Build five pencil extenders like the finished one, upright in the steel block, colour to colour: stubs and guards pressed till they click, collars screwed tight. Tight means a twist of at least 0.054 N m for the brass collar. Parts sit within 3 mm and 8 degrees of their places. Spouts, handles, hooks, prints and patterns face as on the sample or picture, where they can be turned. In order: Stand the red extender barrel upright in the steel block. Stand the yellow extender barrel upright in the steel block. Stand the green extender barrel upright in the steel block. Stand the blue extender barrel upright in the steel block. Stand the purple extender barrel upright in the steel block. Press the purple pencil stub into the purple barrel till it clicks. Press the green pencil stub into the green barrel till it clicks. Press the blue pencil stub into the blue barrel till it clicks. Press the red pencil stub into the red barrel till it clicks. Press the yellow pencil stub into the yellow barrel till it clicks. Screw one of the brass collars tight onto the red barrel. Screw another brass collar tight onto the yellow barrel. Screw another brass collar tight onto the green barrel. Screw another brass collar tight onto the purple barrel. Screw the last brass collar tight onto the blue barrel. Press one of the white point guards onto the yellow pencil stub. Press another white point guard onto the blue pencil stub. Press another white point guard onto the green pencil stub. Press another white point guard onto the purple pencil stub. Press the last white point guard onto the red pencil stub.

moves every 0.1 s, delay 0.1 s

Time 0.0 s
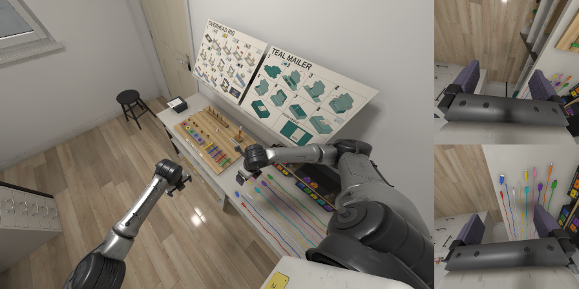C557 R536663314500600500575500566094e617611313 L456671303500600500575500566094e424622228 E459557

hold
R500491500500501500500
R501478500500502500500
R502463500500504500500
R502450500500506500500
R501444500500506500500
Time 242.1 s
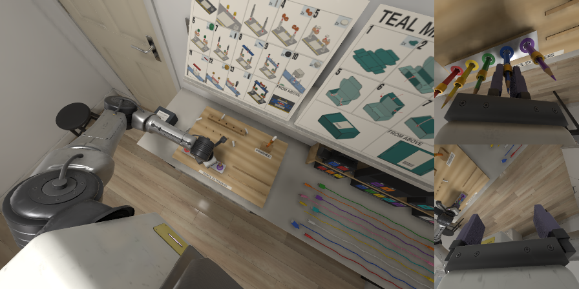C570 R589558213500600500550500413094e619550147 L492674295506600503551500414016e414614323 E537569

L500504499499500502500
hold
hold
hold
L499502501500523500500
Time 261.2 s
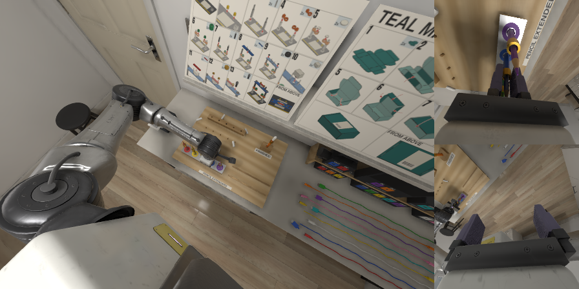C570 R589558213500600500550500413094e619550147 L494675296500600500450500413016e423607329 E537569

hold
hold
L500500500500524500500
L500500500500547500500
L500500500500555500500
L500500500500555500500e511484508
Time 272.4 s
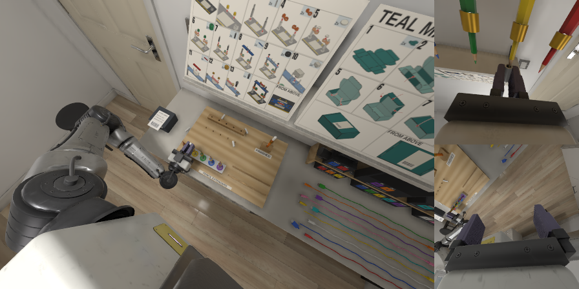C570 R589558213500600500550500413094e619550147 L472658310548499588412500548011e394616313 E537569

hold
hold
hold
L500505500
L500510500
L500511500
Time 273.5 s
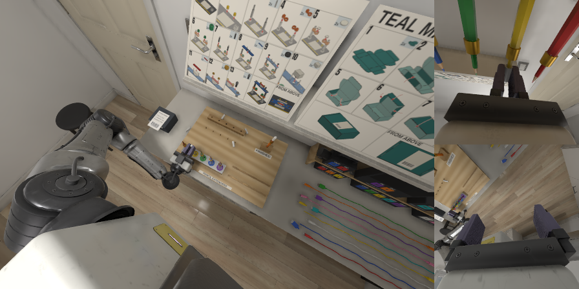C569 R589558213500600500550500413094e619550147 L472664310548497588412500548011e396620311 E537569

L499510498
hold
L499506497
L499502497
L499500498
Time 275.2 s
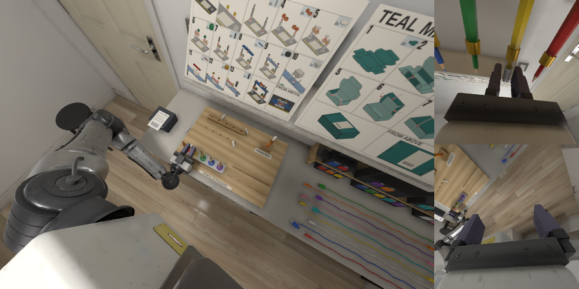C570 R589558213500600500550500413094e619550147 L472664309548498588412500548021e396620311 E537569

L500480500
L500473500
L509475503494500501500
L524486507483499502500
L539498510473498503504
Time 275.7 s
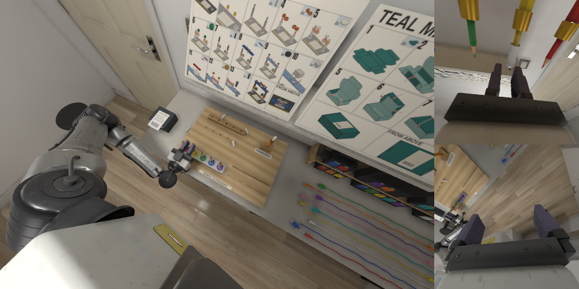C570 R589558213500600500550500413094e619550147 L473654310548502588412501548021e394614314 E537569

L547507512468497504500e530498517
L549513512466496504500
L549517511465494505500
L547521509465493506500
L546523509466492507500
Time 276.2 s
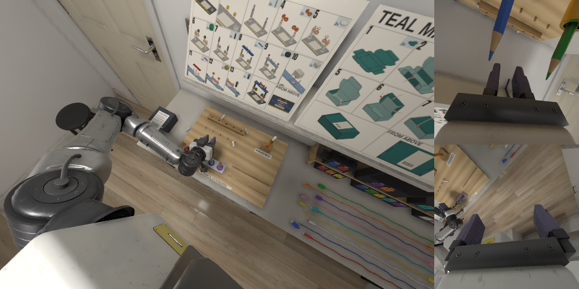C570 R589558213500600500550500413094e619550147 L497658316540554574408520535025e410614322 E537569

L543526508467490509500
L541530506467489510500
L536536504468488510500
L529541503469487511500
L520541500472488511500
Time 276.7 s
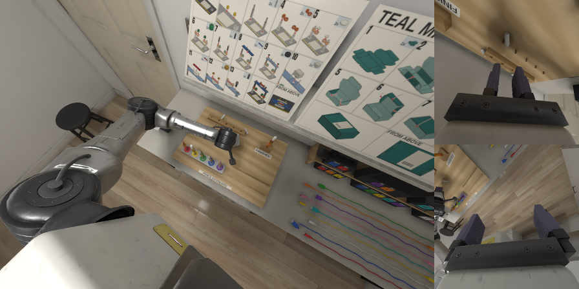C570 R589558213500600500550500413094e619550147 L521673321517593533402517503025e434618324 E537569

L510537498477490510500
L503531498485494507500
L500524499494497503500
L499516500499499501500
L499508500
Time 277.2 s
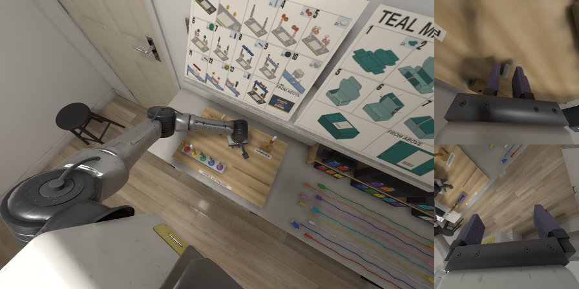C570 R589558213500600500550500413094e619550147 L527692321500600500401500485025e448624319 E537569

hold
hold
hold
L498504500501501500500
L497509500501502500500
L497513500
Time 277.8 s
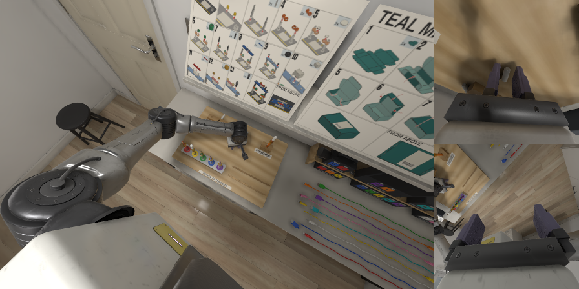C570 R589558213500600500550500413094e619550147 L526694321500600500401500485025e448625318 E537569

L499513500
L501508500
hold
hold
L500499500500500500474
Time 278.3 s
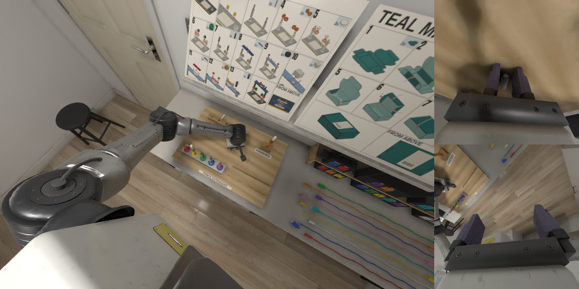C570 R589558213500600500550500413094e619550147 L526699321500600500401500486025e448627317 E537569

hold
hold
hold
hold
hold
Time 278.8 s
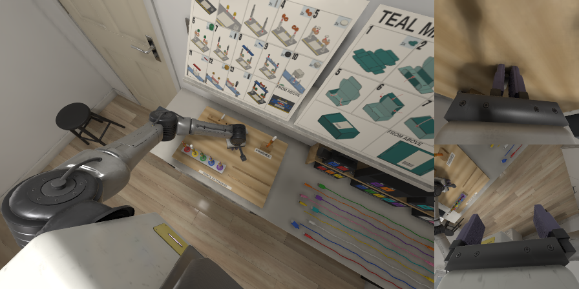C570 R589558213500600500550500413094e619550147 L526699321500600500401500486012e448627317 E537569

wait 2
L500495500
L500488500501499500500
L500483501505491499500
L500481502509482496500
L498477500513474493500
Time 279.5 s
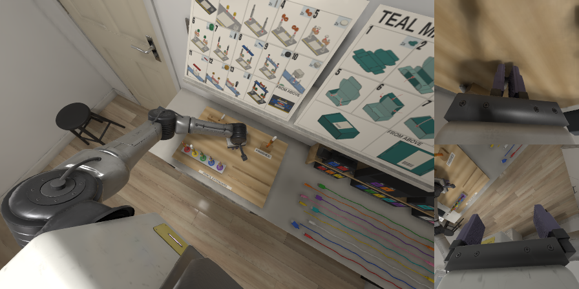C570 R589558213500600500550500413094e619550147 L526694321501600504402501481011e447625318 E537569

L497472498516468491500
L495470497517466488500
L494470495517466485500
L491470492517466482500
L489472490516467479500
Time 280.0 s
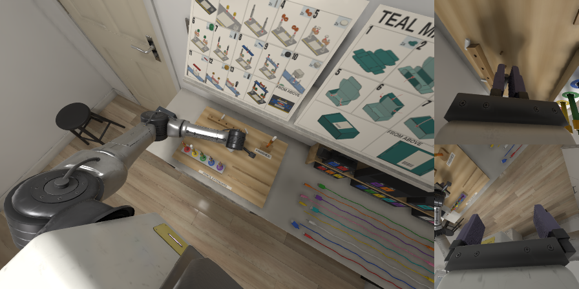C570 R589558213500600500550500413094e619550147 L524679320509593535431531435011e439628316 E537569

L488473488515468476500e486514486
L486475486515470475500e488516484
L485476485514472473500e487518481
L484477484514474470500e487519478
L484478483513476468500e486518477
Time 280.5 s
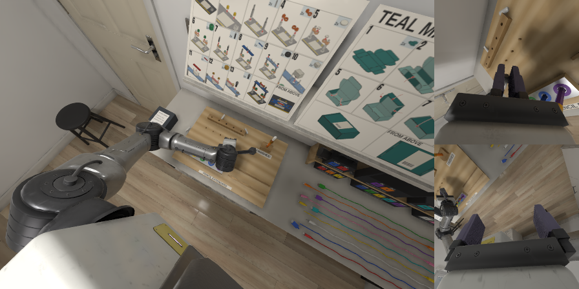C570 R589558213500600500550500413094e619550147 L517664313517572567498568427011e432636308 E537569

L483479482513478467500e485517476
L482480481513480465500e480521466
L481481481512483463500e473528448
L478482481512486462500e468526441
L476483482512488463500
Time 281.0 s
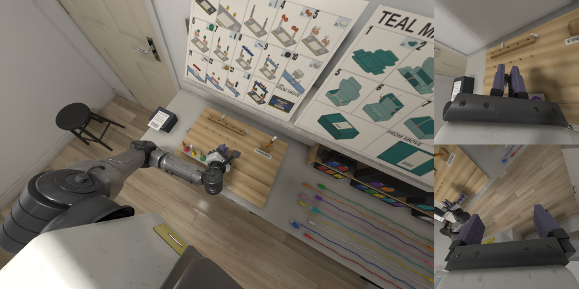C569 R589558213500600500550500413094e619550147 L507652303523540589567560455011e421648290 E537569

L476485486512491462500
L476489490511494463500
L481498494509497470500
L488506498506499479500
L495511501503500489500e493497501
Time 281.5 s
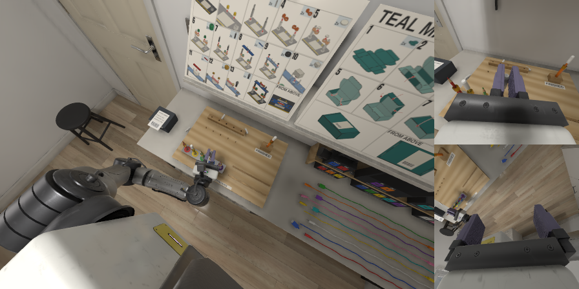C570 R589558213500600500550500413094e619550147 L495646297524505597596509475011e406650276 E537569

L498512501501500496500e498498502
L500509500
L500506499
hold
hold
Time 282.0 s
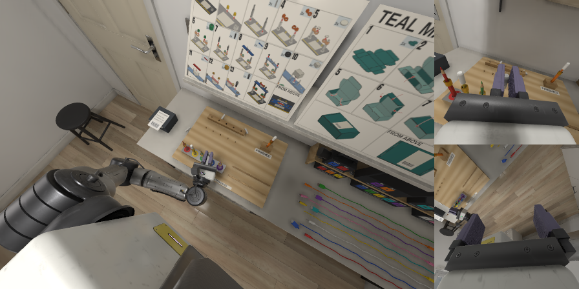C570 R589558213500600500550500413094e619550147 L493651297524500597597500476011e404649276 E537569

hold
L501500501499500500500
L502501501498500500500
L502503501
L501505500
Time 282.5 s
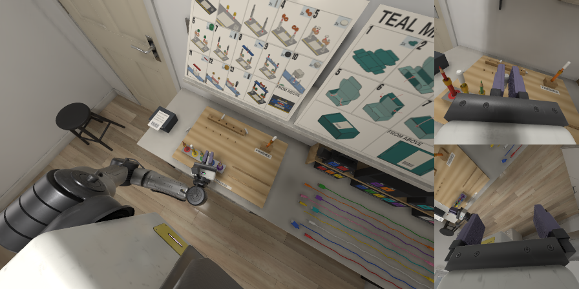C570 R589558213500600500550500413094e619550147 L494651297524502597597500476011e404650275 E537569

L500506500
L499506500
L499505500
L500503500
hold
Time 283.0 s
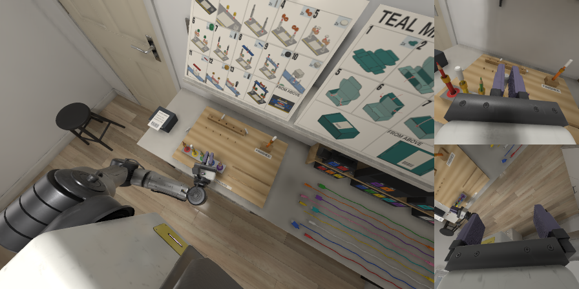C570 R589558213500600500550500413094e619550147 L494654297524502597597500476011e404650275 E537569

hold
hold
L500504500
L500509500
L500510500
L500508500
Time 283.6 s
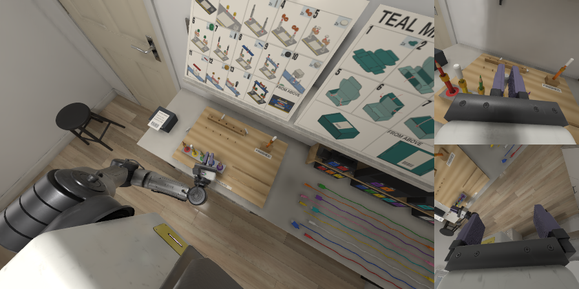C570 R589558213500600500550500413094e619550147 L494656297524502597597500476011e404650274 E537569

L500506500
L500506500
L500506500
L500507500
L499510499499500501500
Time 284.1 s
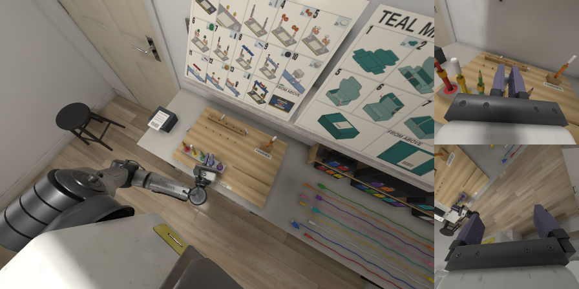C570 R589558213500600500550500413094e619550147 L494659297524501597597499476011e404650274 E537569

L499512498
L499511498
hold
L499504498
L499501498e500499503
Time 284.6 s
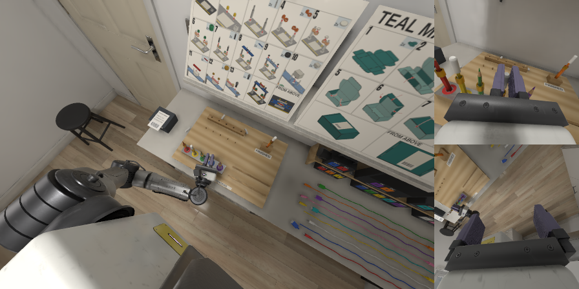C569 R589558213500600500550500413094e619550147 L494661298524500597597499476011e405651273 E537569

L499499498
L499498499
hold
L500499500
hold
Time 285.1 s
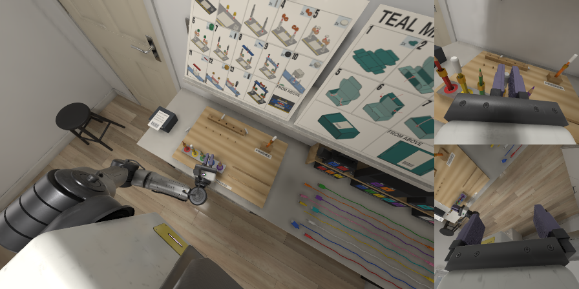C570 R589558213500600500550500413094e619550147 L494660297524502597597500476011e404650274 E537569

hold
L500500499500500500510
hold
L500500500
hold
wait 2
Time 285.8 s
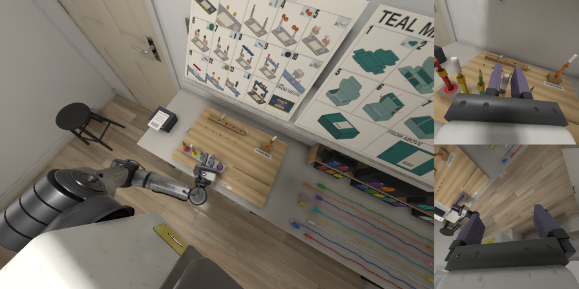C570 R589558213500600500550500413094e619550147 L494660297524502597597500476021e404650274 E537569

L500499500
L500493500
L500485500
L500476500
L500473501498500501500
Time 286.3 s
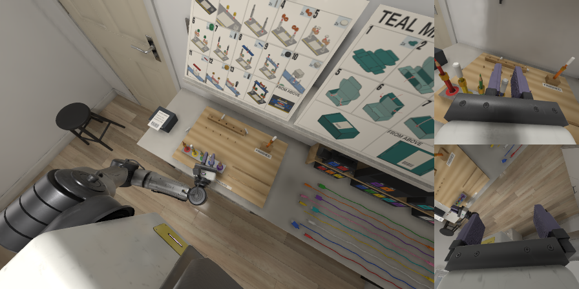C570 R589558213500600500550500413094e619550147 L494655297524502597597500476021e404650274 E537569

L500486509489500505500e501497508
L500502517480500509505e501496512
L500513521474501512500e501495514
L500519521471502514500e502495515
L501521521469503515500e504494518
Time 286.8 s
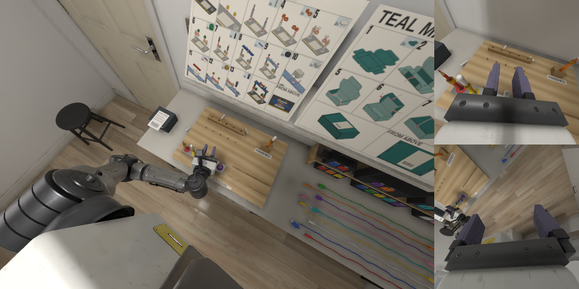C570 R589558213500600500550500413094e619550147 L494653304522536591596506474026e404648279 E537569

L501521520468504514500e507493520
L501521519468505513500e508492520
L501520518468505513500e510493520
L501519518468505512500e512493520
L501518517468506511500
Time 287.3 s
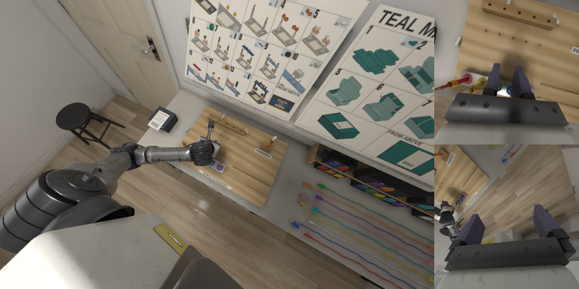C570 R589558213500600500550500413094e619550147 L494665316512584553591511461026e408645290 E537569

L501518516467507510500
L502517519469507509500
L504520529477505506500
L507525539486502504500
L509528546494501502500
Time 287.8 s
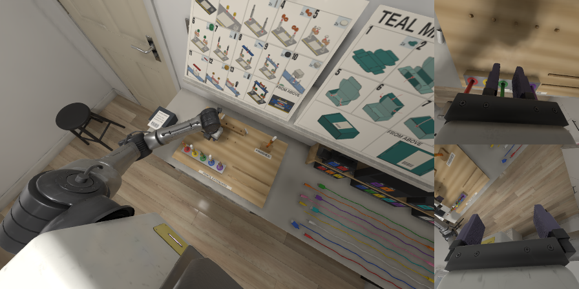C570 R589558213500600500550500413094e619550147 L496675329501600503585501447026e418641299 E537569

L512527550
L514524551
L516522551
L517517547
L518512542
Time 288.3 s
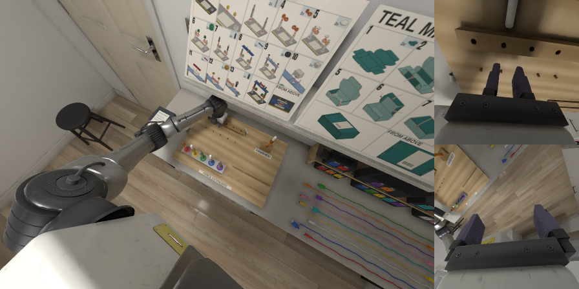C570 R589558213500600500550500413094e619550147 L503689356500600499585500447026e434637308 E537569

L518507536
L516505530
L513506522
L509507515
L505505508
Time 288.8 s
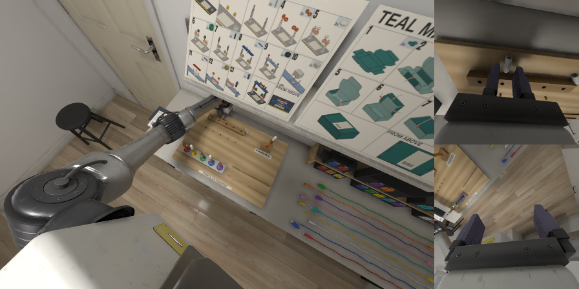C570 R589558213500600500550500413094e619550147 L511693372500600499585500447026e455628314 E537569

hold
hold
hold
L500506499
L500511498
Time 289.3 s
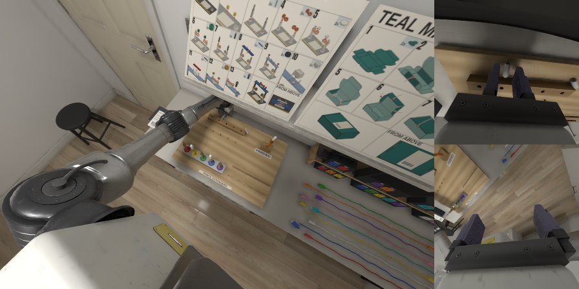C570 R589558213500600500550500413094e619550147 L512694373500600500585500447026e459626315 E537569

L501514498
L500513499
L500507500
L500502500
hold
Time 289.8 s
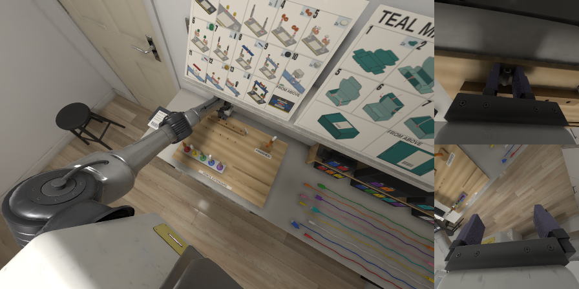C570 R589558213500600500550500413094e619550147 L512699373500600500585500447026e462626314 E537569

L500500500500500500473
L500500500
hold
hold
hold
hold
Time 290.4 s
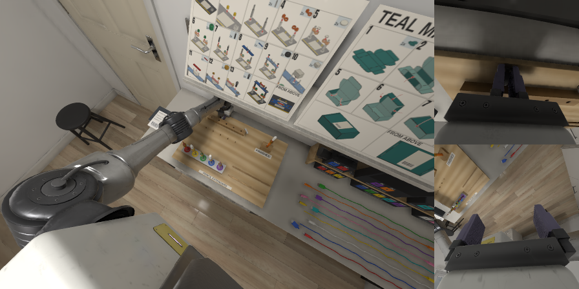C570 R589558213500600500550500413094e619550147 L512699373500600500585500447011e462626314 E537569

hold
hold
L500494500
L500488500500501500500
L498484498504508499500
L496481494509516499500
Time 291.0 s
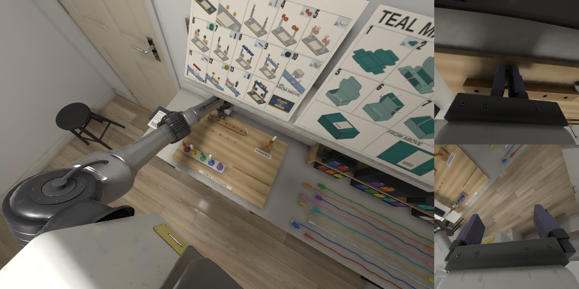C570 R589558213500600500550500413094e619550147 L512696373500600501584501445011e460626314 E537569

L493479487513523499500
L492476483515527500500
L489474478518531502500e447504500
L488473474521534504500
L486473471522535507500
